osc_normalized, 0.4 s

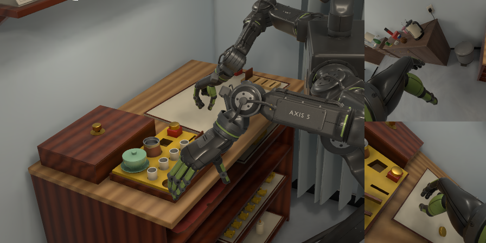R 436 -238 908, 3 -2 -100, 92 -39 4, 19, tips 14 30 124, 24 64 125, 6 65 125, -10 40 66, -22 39 60. L 341 489 1097, 0 0 -100, -92 -38 0, 96, tips 15 12 123, 21 -106 124, 4 -106 125, -13 -107 122, -28 -104 102. Base. Camera 185 1368 1750, 18 -86 -49, -98 -18 -6

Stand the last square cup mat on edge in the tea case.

[-0.090, -0.586, -0.004, 0.004, 0.004, -0.033, 0.60, 0.000, 0.000, 0.000, 0.000, 0.000, 0.000, 0.000, 0.000, 0.000, 0.000, 0.000, 0.000, 0.000, 0.000, 0.000, -0.004, -0.003, 0.002, 0.000, 0.000, 0.000, -1.00, 0.000, 0.000, 0.000, 0.000, 0.000, 0.000, 0.000, 0.000, 0.000, 0.000, 0.000, 0.000, 0.000, 0.000, 0.000, 0.000, 0.000, 0.000]
